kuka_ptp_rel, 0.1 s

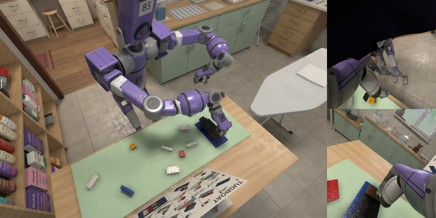R joints 102 -2 -85 63 41 -82 80, 617 89 955, 0 0 -100, 98 -21 0, 0, tips 25 45 84, 17 49 125, 6 44 75, -10 40 67. L joints 97 73 -75 111 122 -100 -101, 330 281 1000, 0 0 -100, 79 61 0, 29, tips 16 -16 124, 15 -77 126, 7 -43 74, -10 -40 66. Torso joints 452. Base. Camera 733 -429 1729, -45 42 -79, 71 71 -3

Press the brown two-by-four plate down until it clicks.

R: PTP_REL {A1 -0.26, A2 0.47, A3 -0.39, A4 1.22, A5 -1.16, A6 0.18, A7 1.16}
R: SET_thumb({thumb_x -0.4, thumb_y -1.9, thumb_z 0.1})
L: GRIP(29.3)
